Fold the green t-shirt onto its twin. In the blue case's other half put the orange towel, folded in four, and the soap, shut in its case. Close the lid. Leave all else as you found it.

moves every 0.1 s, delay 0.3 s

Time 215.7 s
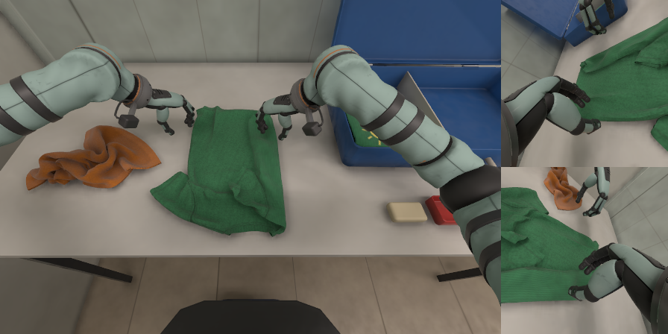C557 R506597335500600501413500550034t513516604i518562606m503563605e584579289 L451598347500600499426500433034t513484604i518437606m503438606e384559280 E500544

R482498477499494500500 L499501523501494500500
R487498483500495500500 L500500517501496500500
R492499489500497501500 L500499510501498500500
L500499504
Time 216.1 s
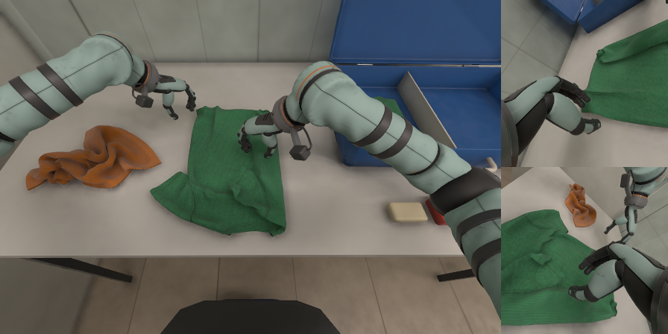C557 R495597321500600500408500539034t513517604i518562606m503563605e581580290 L450600362500600499435499424034t513484604i518437606m503438606e391560286 E500544

hold
hold
hold
hold
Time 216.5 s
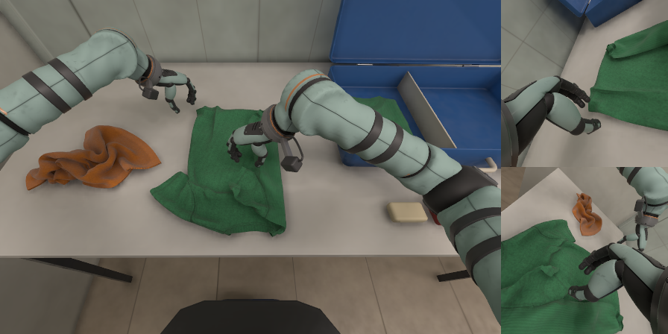C557 R493597318500600500407500537034t513517604i518562606m503563605e580581290 L450600365500600500436500423034t513484604i518437606m503438606e393560288 E500544

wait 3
R491501498500499500500 L501500501500499500500
R481503497500498500500 L502501504
R474503496500497500500 L502502506501499500500
R468504495500497500500e471507505 L501503507501498500500
R463506495501496501500 L502504508501498499500
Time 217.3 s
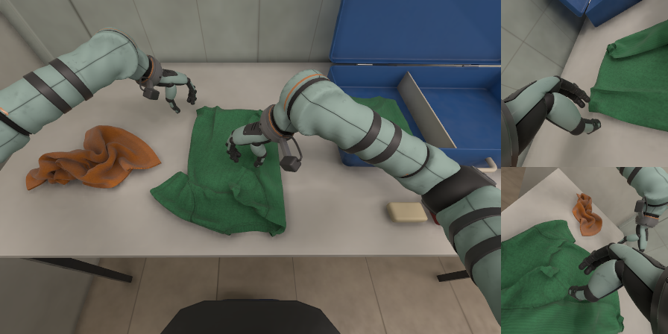C557 R490598318500600500407500536034t513516604i518562606m503563605e576581291 L450600366500600500437500423034t513484604i518437606m503438606e394560288 E500544

R460506495501496501500 L503504509502498499500
R458506495501496501500 L503505509
R456507494501495502500 L503505509501498500500
R456507494501495502500 L503505510501498499500
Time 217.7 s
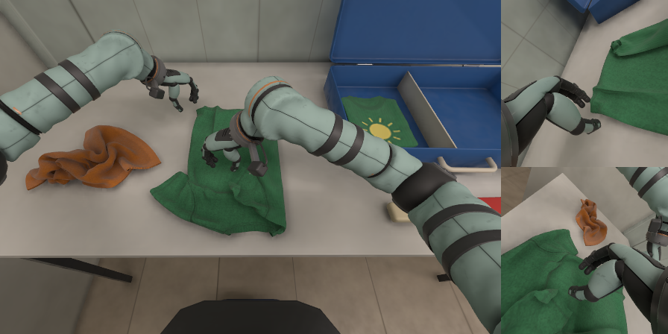C557 R475601316500600500405500530034t513516604i518562606m503563605e562583293 L451602370501600501439501421034t513484604i518437606m503438606e397562290 E500544

R457507494500496501500e465492502 L503505510501498499500
R460506494500496501500e468489501 L503504509502498500500
R464505495501496502500 L503504508502498500500
R469504496501497502500 L503503507
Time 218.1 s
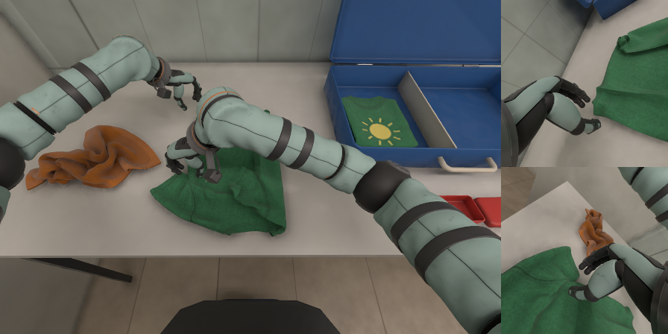C557 R455605314498600500403498523034t513516604i518562606m503563605e545581294 L452606375502600502441503419034t513484604i518437606m503438606e402564292 E500544

R474504496501497501500 L503502505501499500500
R482502497501498501500 L502500503
R490500498 L501500502
R496499499
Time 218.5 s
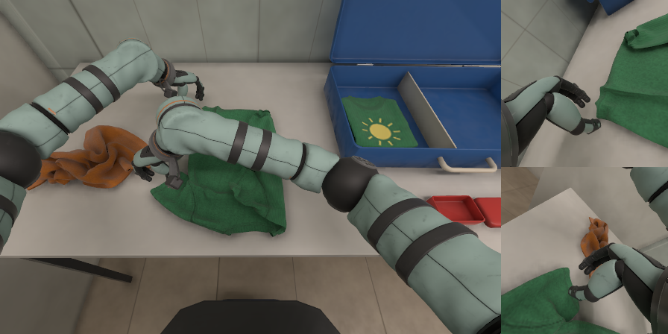C557 R440608312498600500402498518034t513516604i518562606m503563605e532579292 L453608379503600504443505418034t513484604i518437606m503438606e406565294 E500544

hold
hold
hold
hold
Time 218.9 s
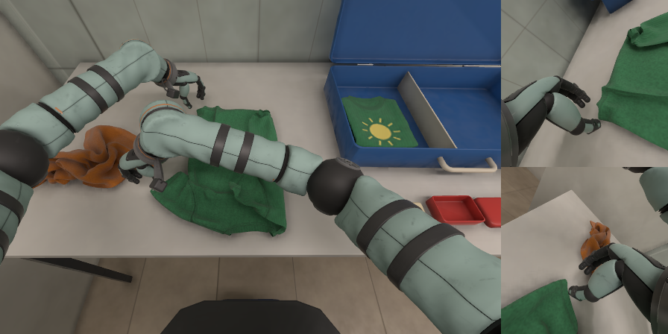C557 R435609312497600501401497517034t513516604i518562606m503563605e529579291 L453609380503600504443505418034t513484604i518437606m503438606e406565294 E500544

R502502498 L502501497500504500500
R502505498 L503505495500508500500
R502508498 L503508495500510500500
R502510497 L503510495500511500500
R502511497 L502511495500509500500
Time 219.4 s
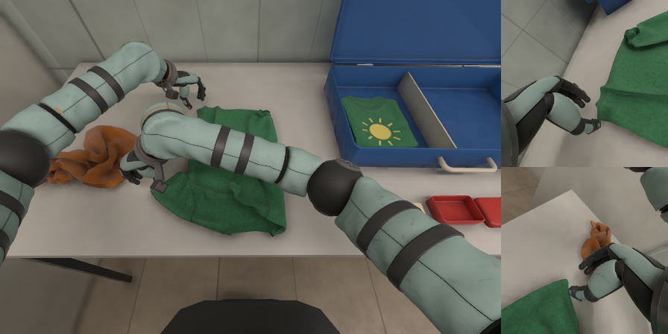C557 R436611312497600501401497517034t513516604i518562606m503563605e530580291 L454611380503600504437505423034t513484604i518437606m503438606e407566294 E500544

R502511498 L502511496500506500500
R502512499 L502511497500503500500
R501511499 L501511498
R501509499 L500509498
